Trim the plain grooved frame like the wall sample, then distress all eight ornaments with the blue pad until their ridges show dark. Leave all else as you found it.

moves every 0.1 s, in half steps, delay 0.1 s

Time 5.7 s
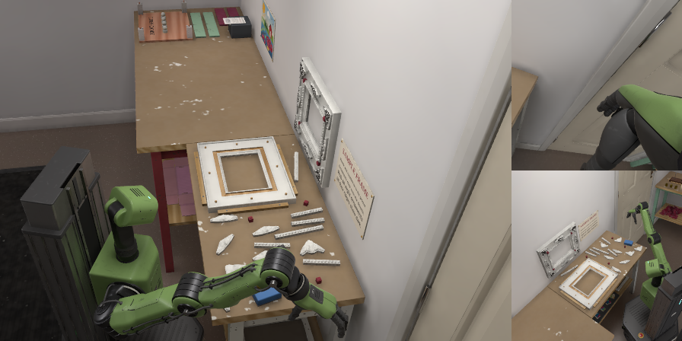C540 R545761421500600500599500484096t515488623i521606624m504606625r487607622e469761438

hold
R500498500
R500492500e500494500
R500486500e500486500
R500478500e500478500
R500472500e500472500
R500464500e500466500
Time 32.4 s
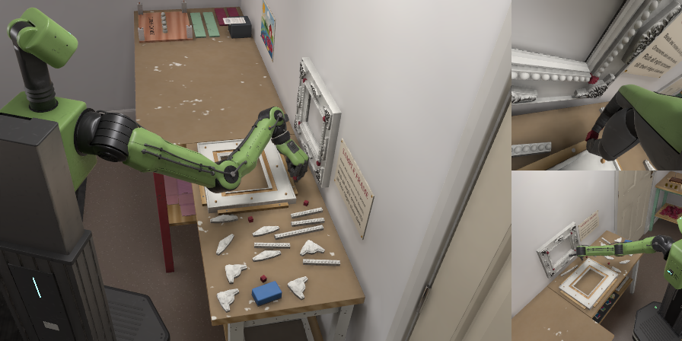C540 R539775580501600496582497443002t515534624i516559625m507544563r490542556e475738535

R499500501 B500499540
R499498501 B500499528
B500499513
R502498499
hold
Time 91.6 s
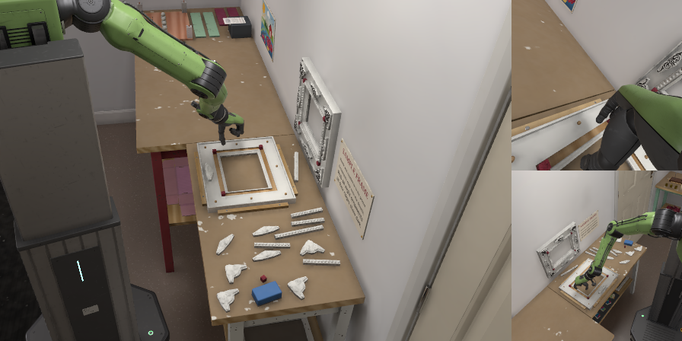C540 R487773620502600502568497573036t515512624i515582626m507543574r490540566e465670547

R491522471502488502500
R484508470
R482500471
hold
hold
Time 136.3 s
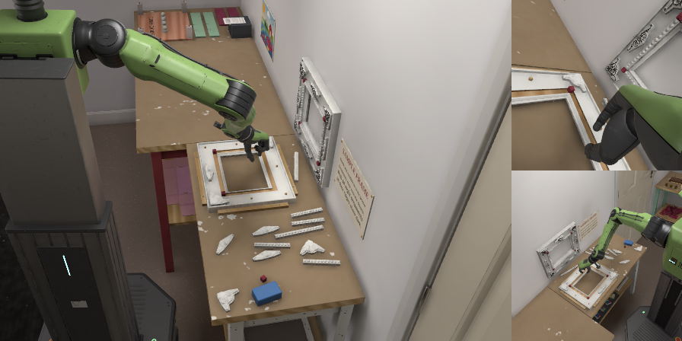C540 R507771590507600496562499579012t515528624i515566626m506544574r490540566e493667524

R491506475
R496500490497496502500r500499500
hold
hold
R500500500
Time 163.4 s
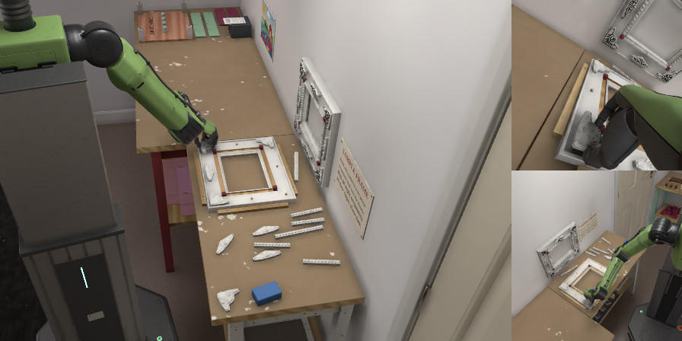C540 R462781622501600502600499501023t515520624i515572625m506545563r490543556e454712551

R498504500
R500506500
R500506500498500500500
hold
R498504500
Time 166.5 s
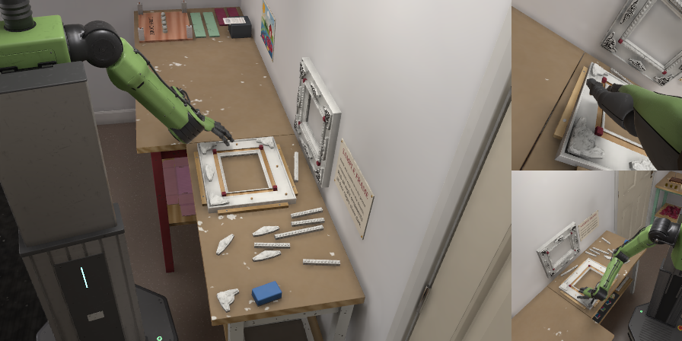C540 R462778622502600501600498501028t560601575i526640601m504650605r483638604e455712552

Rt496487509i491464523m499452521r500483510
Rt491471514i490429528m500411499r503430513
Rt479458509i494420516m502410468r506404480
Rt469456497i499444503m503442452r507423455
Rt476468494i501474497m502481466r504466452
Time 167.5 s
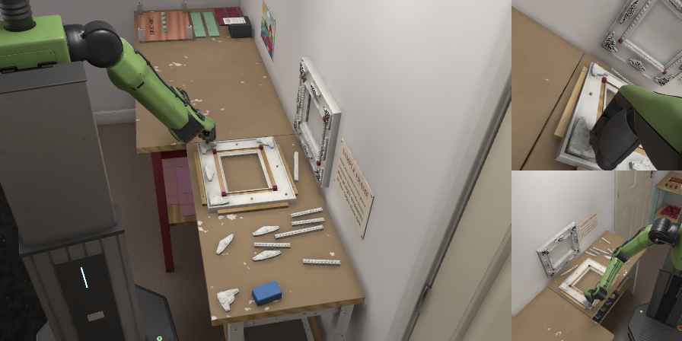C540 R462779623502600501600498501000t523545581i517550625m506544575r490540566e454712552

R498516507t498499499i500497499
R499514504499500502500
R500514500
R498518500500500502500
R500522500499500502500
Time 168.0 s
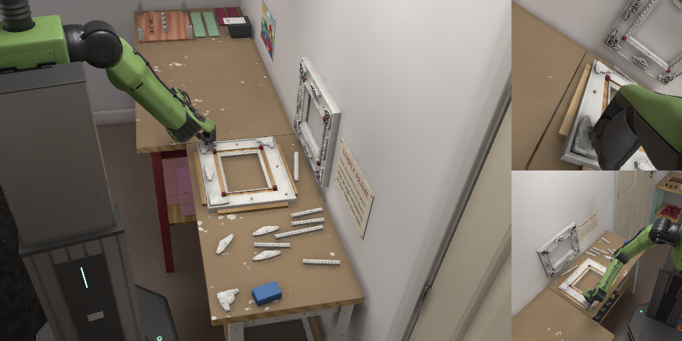C540 R462781624500600500600500501000t521545580i517548625m506544575r490540566e453712554

R500526500
R498526500499500502500
hold
hold
R500502500498500500500
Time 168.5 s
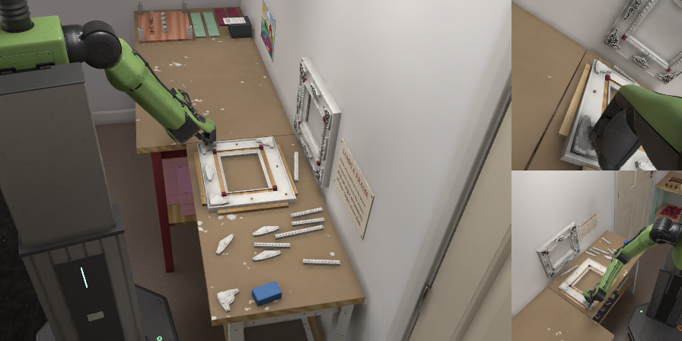C540 R462781624500600501600500501000t521545580i517548624m506544575r490540566e452712554

R500484500499500496500
R502480500
hold
hold
hold
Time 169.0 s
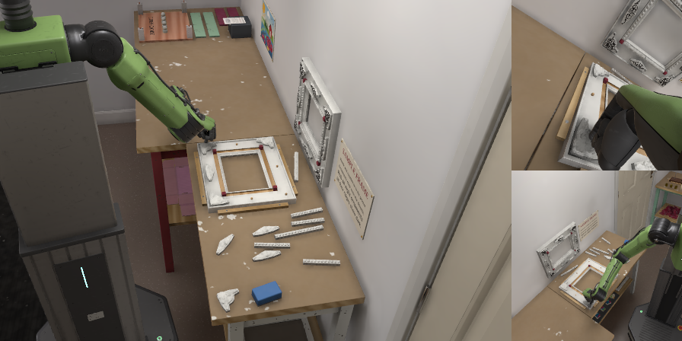C540 R462778623502600500600498501000t521545580i517548624m506544575r490540566e454712553

hold
hold
R500500502
hold
R500500500
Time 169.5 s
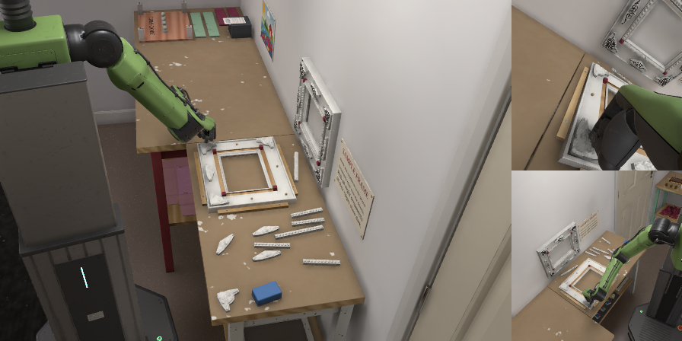C540 R462779624502600500600498501000t521545580i517548624m506544575r490540566e454712554

hold
hold
Rt500500502i500503501
Rt499498518i498517504
Rt496481538i497538504
Rt495457541i498549499
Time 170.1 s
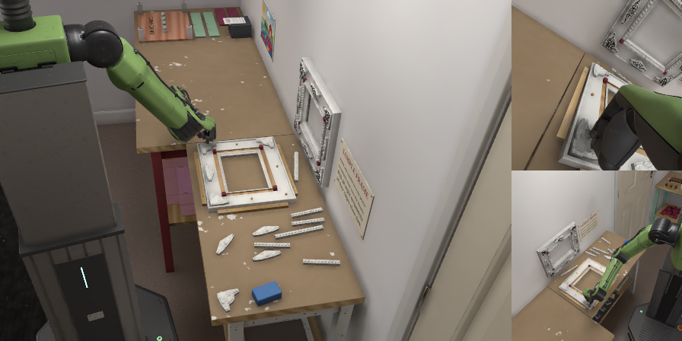C540 R462779624502600500600498501000t520543598i515564628m506544575r490540566e454712554

Rt496447526i500542496
Rt498462508
Rt499479498
hold
hold
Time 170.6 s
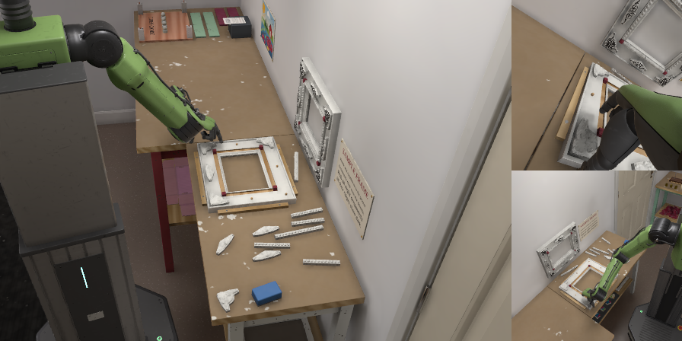C540 R462779624502600500600498501071t515488623i515605624m506544575r490540566e454712554

hold
hold
R500488500500502498500t500503501i500490502
R500476502499506496500t500511501i500483498
R505464511500512494500i500484497
R514460521500520492500t500512500i500487489
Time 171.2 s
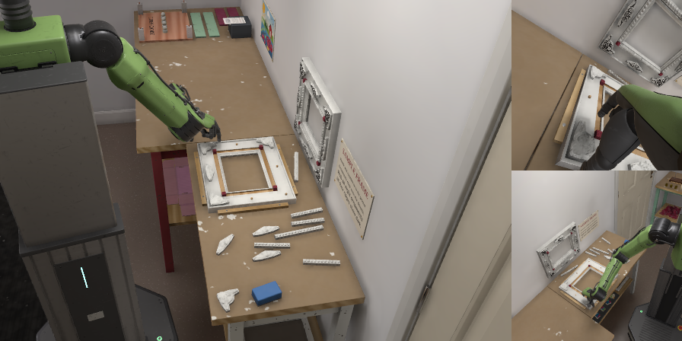C540 R462775624504600500600496497054t515497625i515589623m506544575r490540566e454711555

R526470529498528492500t500509496i501488484
R536488528498532492500t500511490i501489487
R540502529499534494500t501513483i501490493
R542508527499534496500t501510486i501490499
R533524517500528500500t501511491i501495500
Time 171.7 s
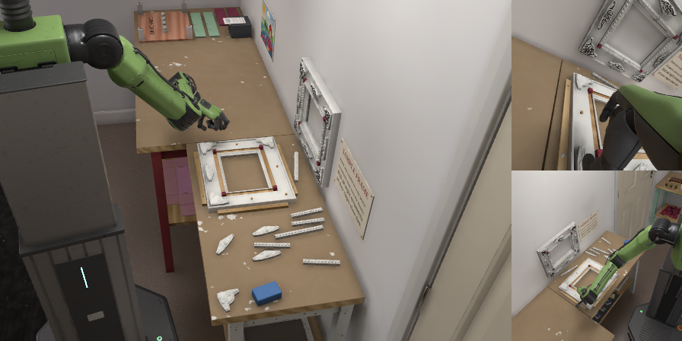C540 R472772632509600496594490467026t517516608i517570608m506544575r490540566e450709569

R522536507502518501500t500510497i500495500
R510528500502510501500t500511499i500496500
Rt499499499i500498499
Rt500500499i501496498m500500498r500500498
Rt501501500i500499500m501500500r500501500
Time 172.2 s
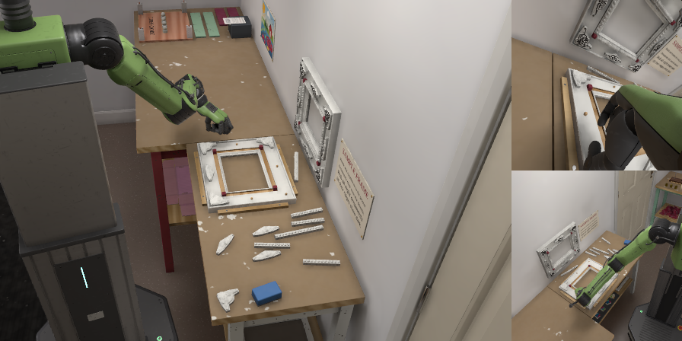C540 R474777633508600497592491461017t516523606i517567607m506544574r490540566e447709573

Rt501503500m500500501r500500501
Rt501504500m500500501r500500501
Rt500501499i500498499 B500500499
Rt500504499i501495498m500500497r500500497 B501500494
Rt500501500i500498500m500500499r500500499 B502500484
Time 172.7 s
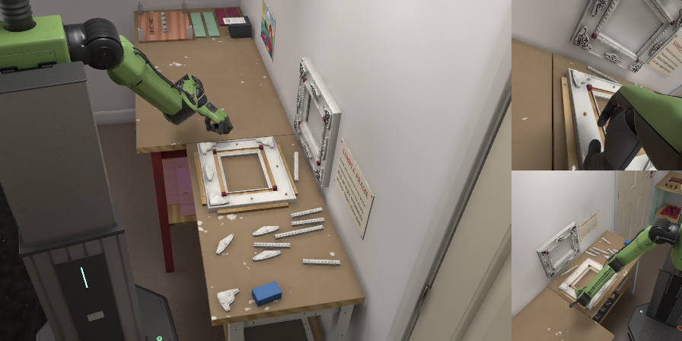C540 R475777632508600497592491461012t517527606i518564607m506543574r490540566e447709573

Rt500504499i500497499m500500499r500500499 B503500471
R502500499t500500501i499503501m500500502r500500502 B503500460
B504500450
R501500497r500500501 B505500442
B507500433
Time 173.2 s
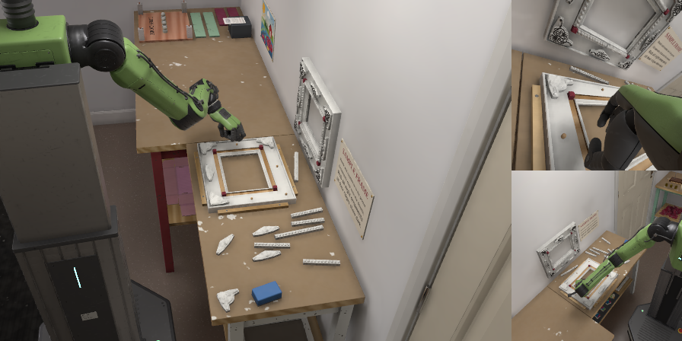C540 R492777617508600495585491448011t517529606i517565608m506543574r490540566e455709563

R500500500 B507500427
B508499422
B508499419
B508499416
R499500498 B507499416
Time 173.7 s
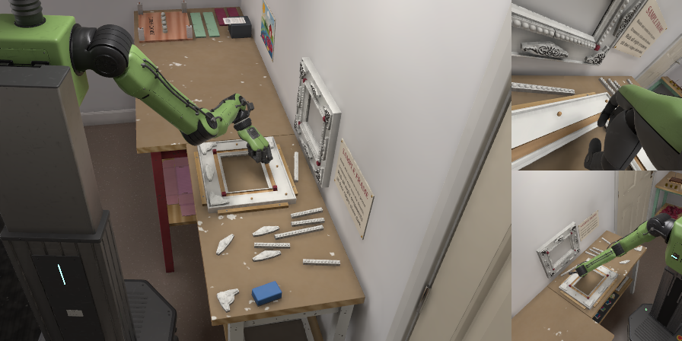C540 R517777584506600493567491426011t517529607i517566608m506543574r490540566e467709542

B508499417
B508499421
B507499425
B506499431
B505499437
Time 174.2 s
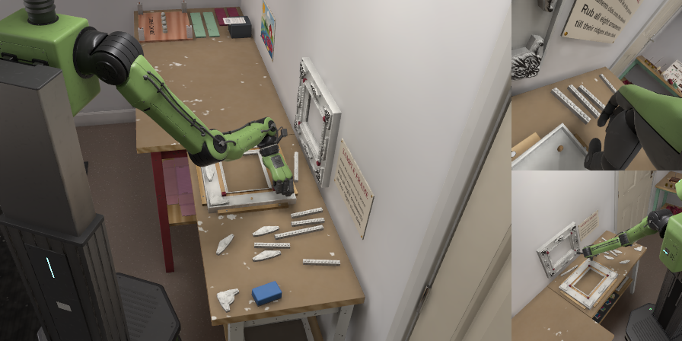C540 R534778545503600492544492411011t517529607i517566608m506543574r490540566e471710518

B504500446
R478488512 B503500457
R483492518 B503500469
B502500480
B501500490
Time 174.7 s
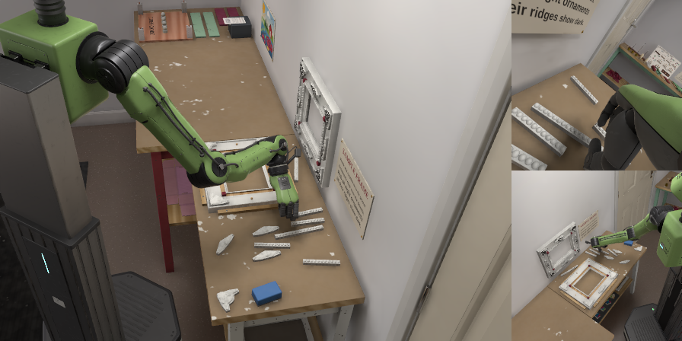C540 R534776523503600492530491405011t517529607i517566608m506543574r490540566e470710503

R504508506
hold
hold
hold
R499504511
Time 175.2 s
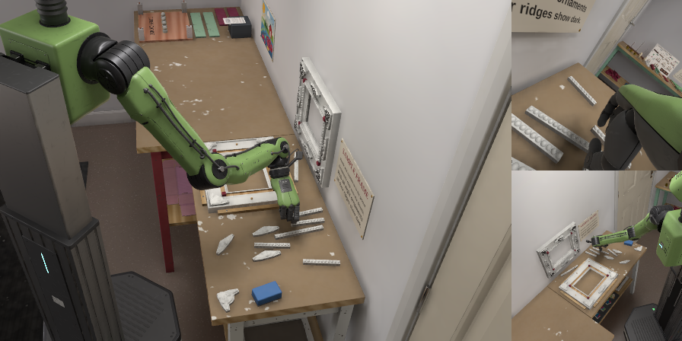C540 R534776522503600492530492405011t517529607i517566608m506543574r490540566e470710502

hold
hold
hold
hold
hold
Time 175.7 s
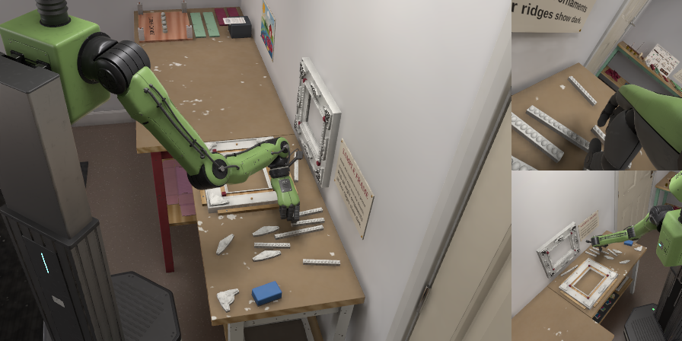C540 R535776522502600492530492405011t517529607i517566608m506543574r490540566e470710503

R503526504502500501500
R508548497504502500500
R511560492506502501500
R513552491
R507534495504500500500
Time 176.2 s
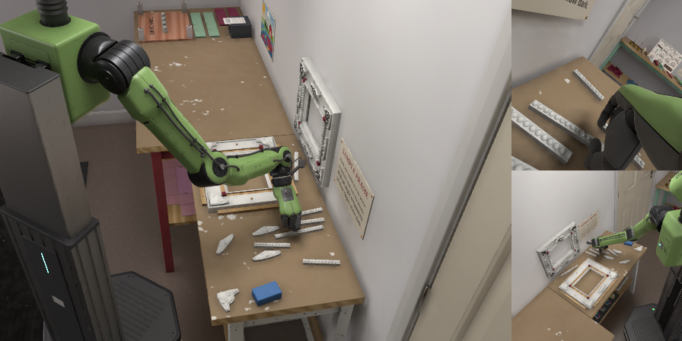C540 R537786520501600495529495404011t517529607i517566608m506543574r490540566e470711506

hold
hold
hold
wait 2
R497500505
R494498508
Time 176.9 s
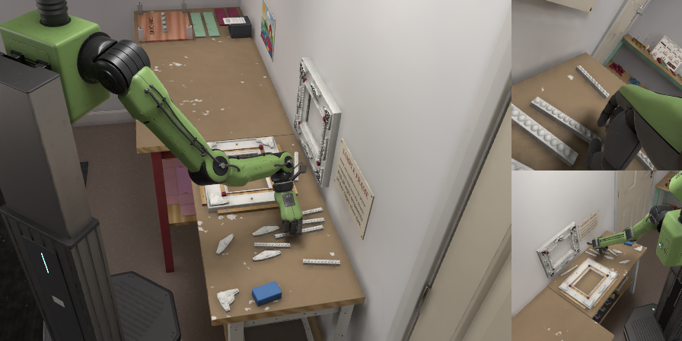C540 R538788520502600496529496404011t517529607i517566608m506543574r490540566e470711507

hold
hold
hold
R501504498
R504506496
R504510497
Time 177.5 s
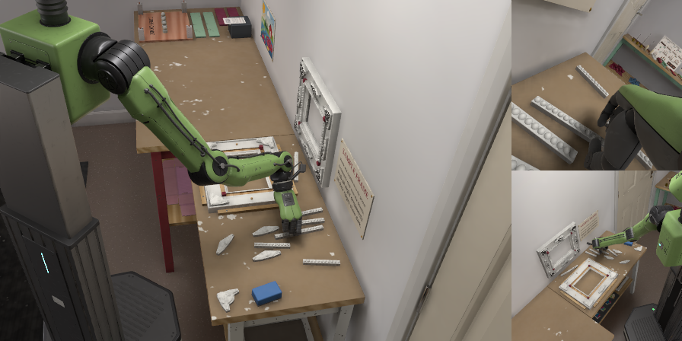C540 R538788520502600496529496404011t517529607i517566608m506543574r490540566e470711507

R500516500502500501500
R496518503502500501500
R495514502502500501500
R495510502
R497508501t500502500i500497500
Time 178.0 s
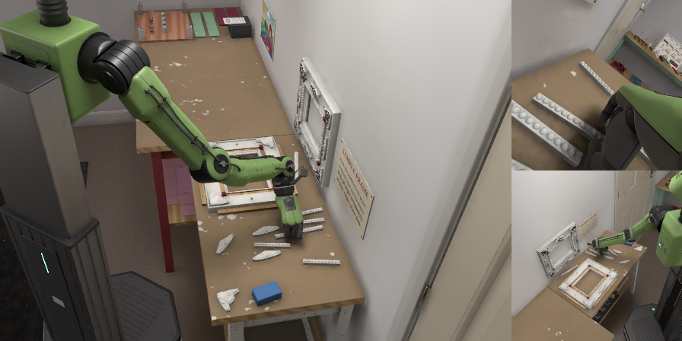C540 R538792519500600498529498404011t517529607i517566608m506543574r490540566e471711509

R497504501500500500500t500503499i500498499m500500499
R496502500500500500500t500502500i500498500m500501500
Rt500502499i500498499m500500499
R495498502t501500500i500499500m500500501
Rt500501499i500498499m499500500
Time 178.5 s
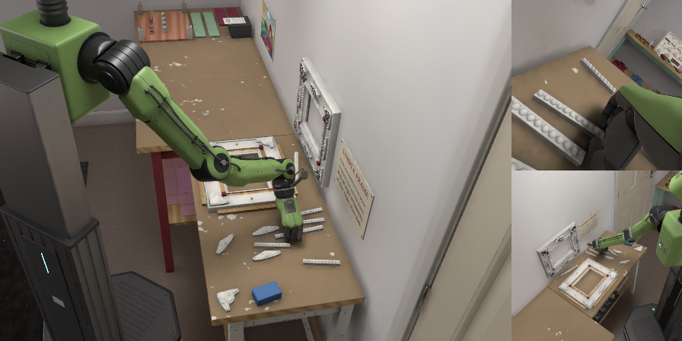C540 R538794520500600499529499404007t518531606i518563607m506543574r490540566e471710510

Rt500498500i500501500m500500501
Rt500500501i500500501
hold
R496496500
R496494500
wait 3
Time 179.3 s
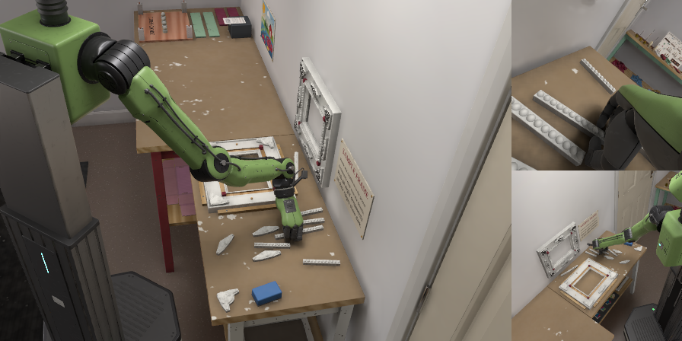C540 R538793519500600499529499404007t518531607i518563608m506543574r490540566e471710510

Rt500505500i501495500
hold
Ri501495500
Rt500499499i500499499
Rt500501498i500497498m500500499r500500499
Rt500504496i500495496m500500497r500500497
Rt501505497i501494497
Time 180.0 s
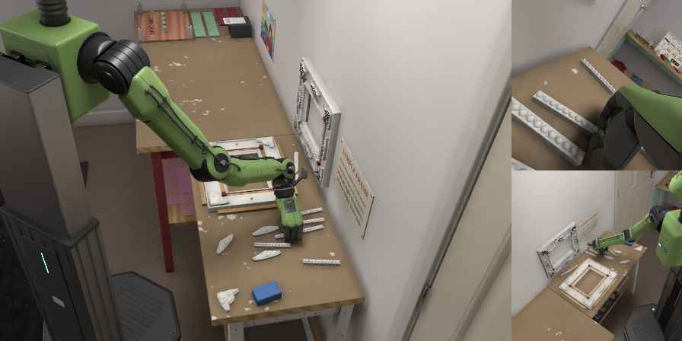C540 R538793519500600499529499404003t518533606i518559608m506543574r490540566e471710510

Rt501506497i501494497m500500497r500500497
Rt501506498m500500497r500500497
Rm500500497
Rm500500497r500500497
R495492502498500499500
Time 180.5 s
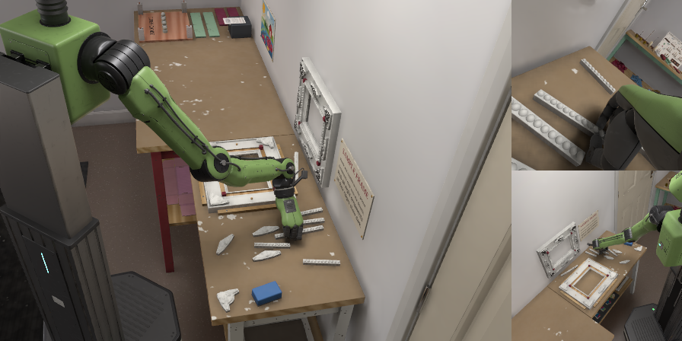C540 R538793519500600499529499404002t518534606i518559608m507543569r490540561e471710510

R495482502496502498500m500500497r500501497
R496468503494504499500
R497454505493504501500
R496442516492506503500m500500497r500501498
R496432531492510503500
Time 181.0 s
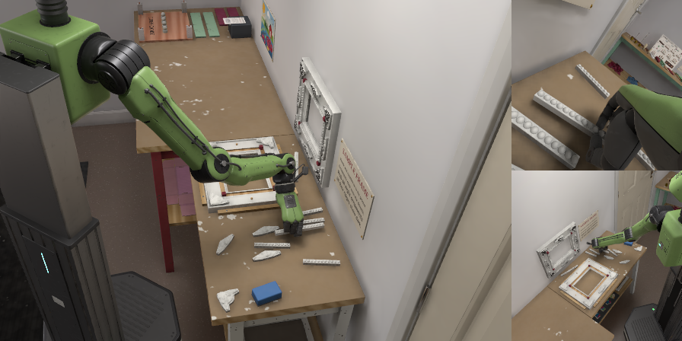C540 R538785520499600493526494404002t518534606i518559608m507544565r490541557e472710508

R487434549495516506500
R471450557495522511500m500501499r500501499
R462470557496524512500
R467486548499520511500
R478494531498514508500
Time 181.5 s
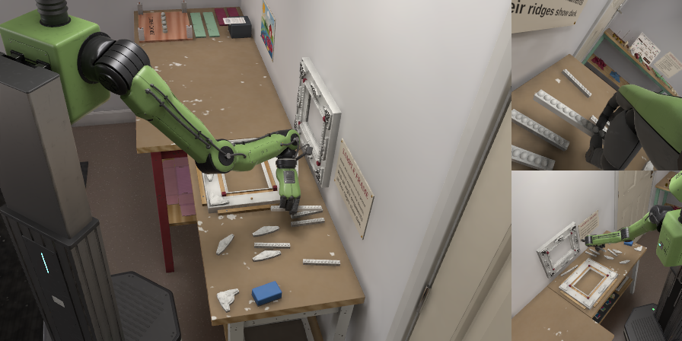C540 R532774533490599491510492401003t518534606i518559608m507544563r490543556e474708519

R488498514
hold
R497498501500500500500
hold
hold
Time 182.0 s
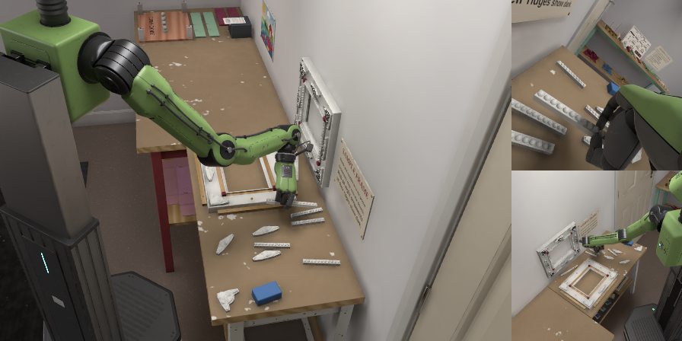C540 R531773534488599491507492401003t518534606i518559608m507544563r490543556e475707522

B501500504
B503500515
B505500531
R495498504 B508500547
B510501561
